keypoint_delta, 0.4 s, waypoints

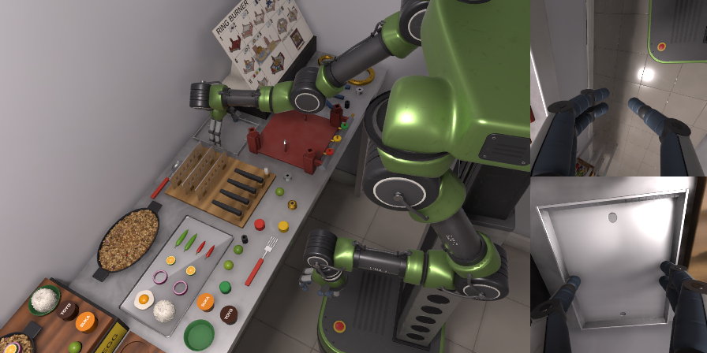R -246 1142 1063, 0 100 0, -49 0 -87, 112, tips 0 -64 148, 12 65 148, -12 66 148. L 31 1181 477, -33 93 13, 83 35 -42, 26, tips 0 22 145, 12 -21 146, -12 -21 146. Base. Camera 2011, -7 80 59, 100 9 0

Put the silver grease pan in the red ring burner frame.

R500433500507501512494501488t500480492i500511495m500516493 L500500500503501499496498502t500500500i500499500m500499500 B500500500
